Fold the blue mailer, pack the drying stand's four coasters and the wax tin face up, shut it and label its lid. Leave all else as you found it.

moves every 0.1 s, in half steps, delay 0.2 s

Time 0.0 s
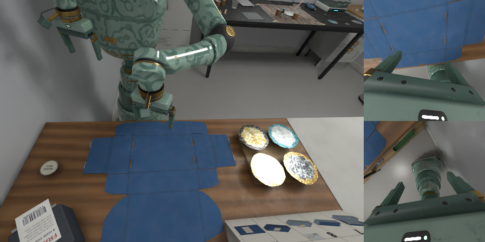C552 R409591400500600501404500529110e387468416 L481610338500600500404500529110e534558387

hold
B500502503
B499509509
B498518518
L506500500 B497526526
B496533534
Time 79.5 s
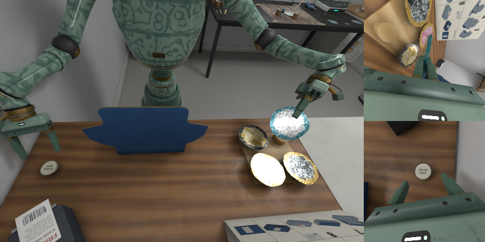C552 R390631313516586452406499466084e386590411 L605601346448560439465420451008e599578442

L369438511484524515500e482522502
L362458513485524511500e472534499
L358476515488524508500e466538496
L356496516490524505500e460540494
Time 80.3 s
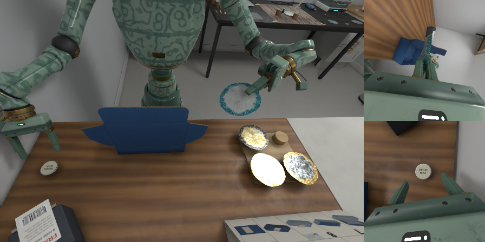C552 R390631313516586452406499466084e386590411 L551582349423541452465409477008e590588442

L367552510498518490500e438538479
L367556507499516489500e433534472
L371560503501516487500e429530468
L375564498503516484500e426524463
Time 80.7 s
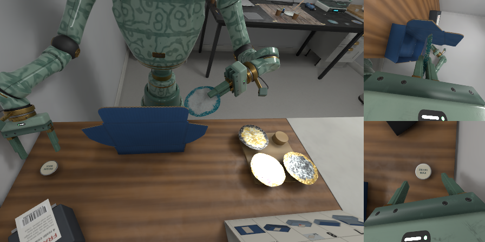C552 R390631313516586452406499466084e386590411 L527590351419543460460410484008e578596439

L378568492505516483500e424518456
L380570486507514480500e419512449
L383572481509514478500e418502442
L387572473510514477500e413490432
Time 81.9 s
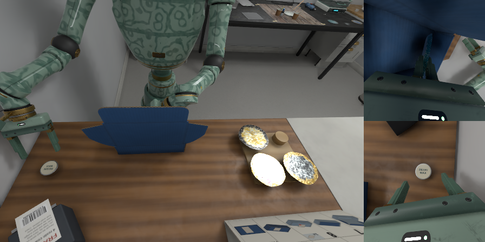C552 R390631313516586452406499466084e386590411 L470628344433573487428432488008e541598414

L527548506504500487507
L519542503504500487537
L509530502
hold
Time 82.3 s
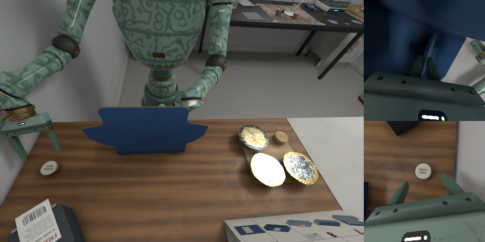C552 R390631313516586452406499466084e386590411 L476635344434574487427433488015e543599416

hold
L510476504
L527436506
L532428507
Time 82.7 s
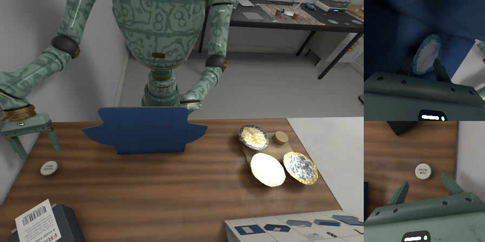C552 R390631313516586452406499466084e386590411 L477639345437577488424436487050e543599416

L519458503
hold
hold
hold
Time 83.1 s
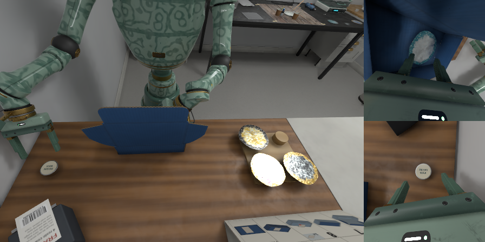C552 R390631313516586452406499466084e386590411 L482628346438577488424437487050e549598415

L550468510499492504492e537504522
L599438516495484509500e576504544
L630432520493480510500e598500556
L633444523495480512500e597492560
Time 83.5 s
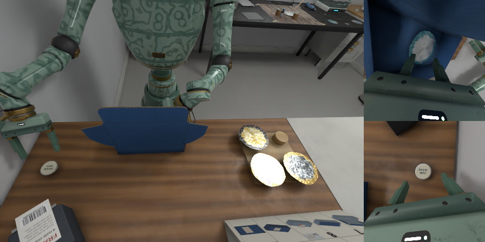C552 R390631313516586452406499466084e386590411 L482627345438577488424437487045e551598416

L636456523496482510500e591486566
L639466522496482510500e584480571
L643478524496482510500e573478574
L644488522496482510500e562478575
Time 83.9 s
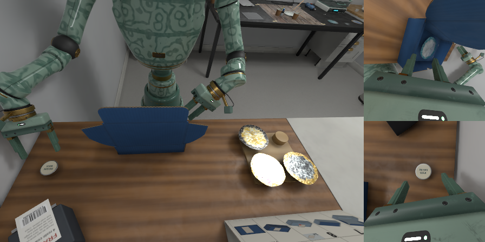C552 R390631313516586452406499466084e386590411 L512614350435571475432430478042e571597429

L647498519498480509500e550478570
L645510515497480506500e538480559
L645520512497482506500e525484547
L644530511497482506500e516488533
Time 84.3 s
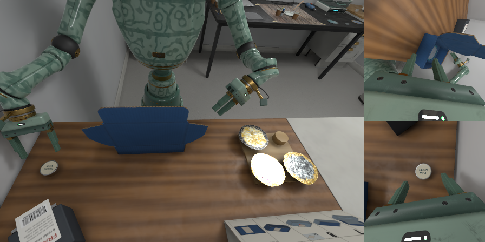C552 R390631313516586452406499466084e386590411 L542611355434566464441425471042e584593444

L642542507499480504500e511492518
L640552500500480503500e507494498
L636564493500480503500
L621568488499480501500
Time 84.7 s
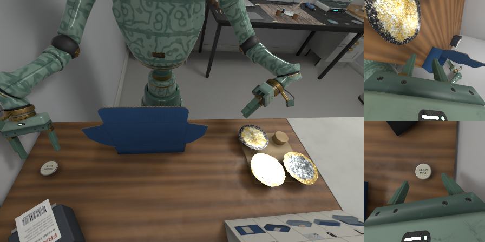C552 R390631313516586452406499466084e386590411 L571617357437562454449422465042e588590451

L576546490500486500500
L530518497
L504502501500498497500
hold
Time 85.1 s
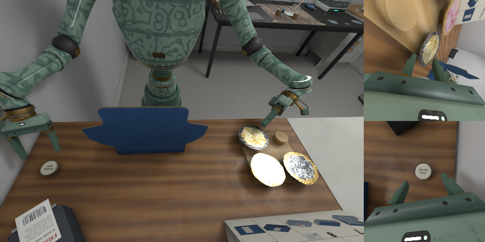C552 R390631313516586452406499466084e386590411 L593629355441560447455420460042e589589445

L500502497
L488518481
L473532465
L468534463
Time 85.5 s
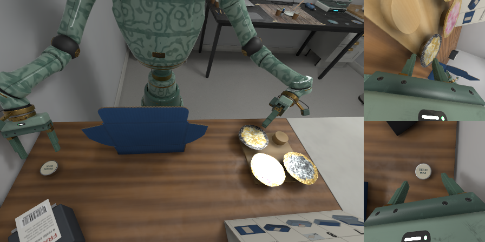C552 R390631313516586452406499466084e386590411 L595630355442561446455421459042e589589445

L476524476
L485514487
L491508495
hold
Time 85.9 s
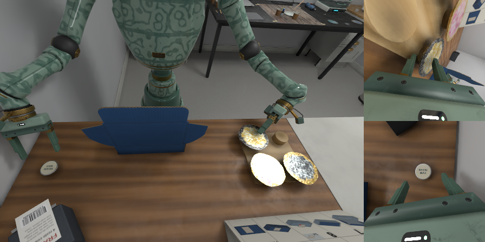C552 R390631313516586452406499466084e386590411 L589636348442561446455421459042e585591439

L499502499
hold
L499502499500500500480
hold
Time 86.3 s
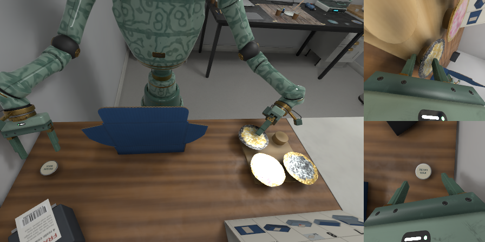C552 R390631313516586452406499466084e386590411 L589637347442561446455421459041e584591438

hold
hold
L500504503501500499490
L500488503503500497490
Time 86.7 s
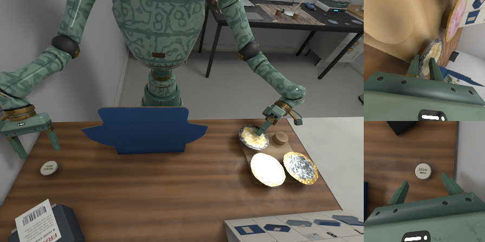C552 R390631313516586452406499466084e386590411 L588636347441560445456420460026e584591438

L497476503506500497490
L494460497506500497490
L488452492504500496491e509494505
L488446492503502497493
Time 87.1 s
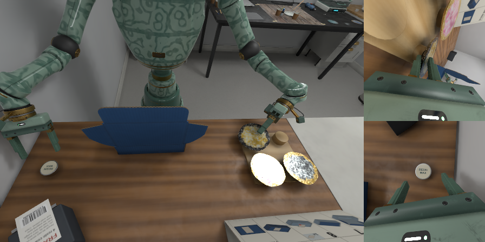C552 R390631313516586452406499466084e386590411 L588632347441559445456419460018e585591439

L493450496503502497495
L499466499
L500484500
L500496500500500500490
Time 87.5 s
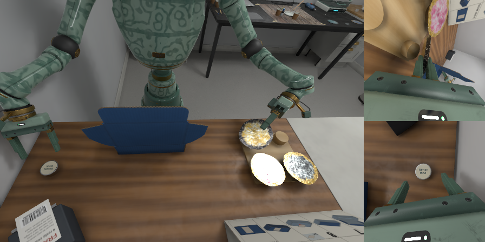C552 R390631313516586452406499466084e386590411 L586621345442561446455421459009e588589440

hold
L490496502499502501497
L444482509498512509500
L393466514499524516500
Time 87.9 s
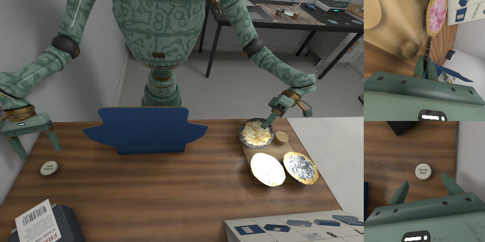C552 R390631313516586452406499466084e386590411 L586621345442561447455421459007e588589441

L364462517501528517500e483514501
L358464517499528513500e476518497
L355468518499528510500e471520493
L355470518499526507500e471520487
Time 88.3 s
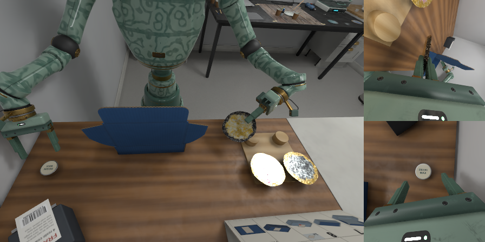C552 R390631313516586452406499466084e386590411 L564614348429555457456417466007e586590442

L352476515497522503500e464522481
L353482511497520500500e456522474
L352488506497520497500e450522463
L354496503500520494500e441520455
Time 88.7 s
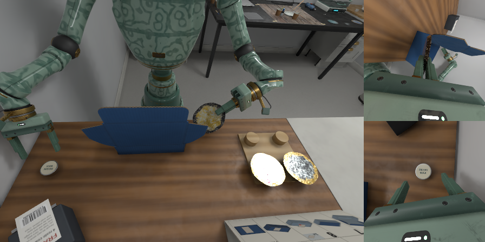C552 R390631313516586452406499466084e386590411 L534609351421553469453415474007e580595439

L356506499500518492500e431518448
L357514492498516487500e422514446
L360526485499514483500e415510442
L366536479499512480500e408502438
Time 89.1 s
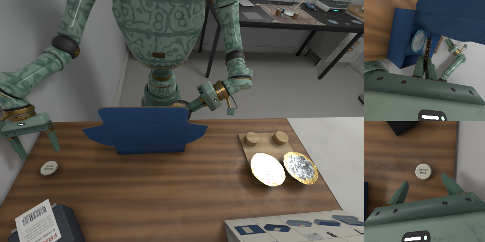C552 R390631313516586452406499466084e386590411 L504610351421557479446418482007e568599430

L371548470500510479500e402494439
L386554465502510477500e405484441
L429548477501506484500
L477536493498502493500
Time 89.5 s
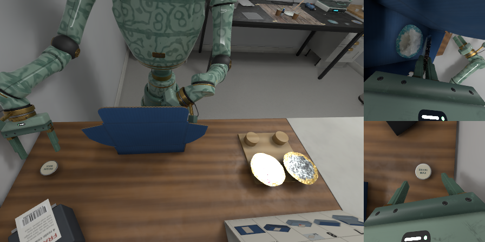C552 R390631313516586452406499466084e386590411 L476618345428568486433427487007e549599418

L513530504500500494500
L530532506501498493500
L536538505501498490500
L534546507501500487500
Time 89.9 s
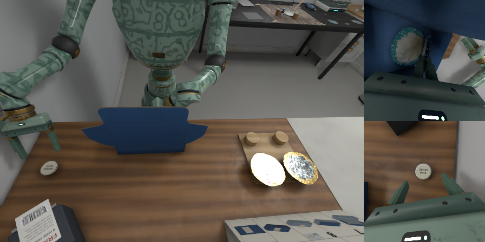C552 R390631313516586452406499466084e386590411 L472626344433573488428432488007e541598413

L532554507503500484497
L526554504503500484539
L514542502
L503510500501500493500
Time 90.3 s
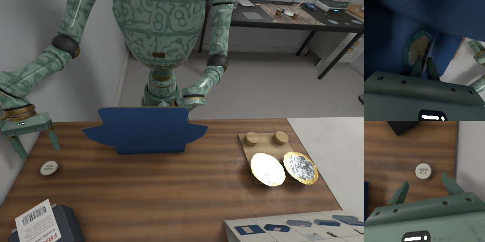C552 R390631313516586452406499466084e386590411 L478633345436576488425435487028e545599416

hold
L503492503500500497500
L517456502
L530424506
